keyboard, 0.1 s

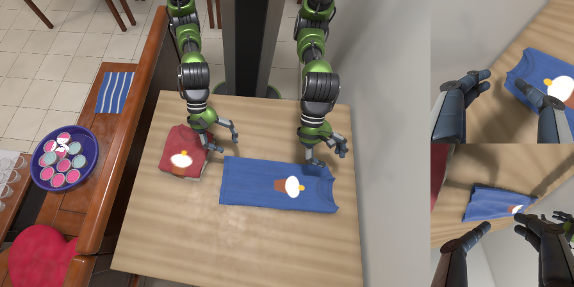R -22 679 276, 60 66 -46, 79 -37 49, 40, tips 0 -29 146, 12 28 147, -12 28 147. L 294 678 218, 57 70 -44, -80 35 -48, 40, tips 0 30 146, 12 -28 147, -12 -28 147. Camera 1559, -8 92 38, 100 9 0

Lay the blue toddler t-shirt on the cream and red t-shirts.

R> a1 r3 s1 i1 e4 l4 x1 L> a2 r4 s3 i1 e4 l4 x1
